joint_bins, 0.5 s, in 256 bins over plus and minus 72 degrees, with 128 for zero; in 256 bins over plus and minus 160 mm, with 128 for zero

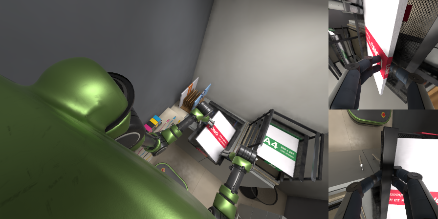R joints -7 0 100 -17 -95 -90, 483 -146 109, 5 41 -91, -13 91 40, 0, tips 0 -7 143, 12 10 143, -12 7 145. L joints -12 9 99 -5 -97 -66, 572 52 187, 30 -59 -75, -3 78 -63, 10, tips 0 15 146, 12 -13 146, -12 -12 146. Torso joints 750. Base. Camera 85 49 942, 39 38 -84, 70 -72 0

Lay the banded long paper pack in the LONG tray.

128 128 128 128 128 128 0 128 128 128 128 128 128 128 128 128 127 127 123 120 132 128 68 128 140 129 128 115 128 128 119 129 128 128 128 128
